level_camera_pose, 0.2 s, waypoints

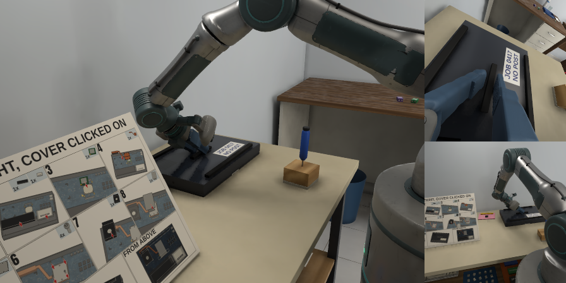R -31 416 1053, 49 65 58, 84 -17 -52, 19. Base. Camera 471, 0 35 94, 100 1 0
R492604513549565558584483448019 B500500500

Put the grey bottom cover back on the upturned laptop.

R493603513549565558584483448019
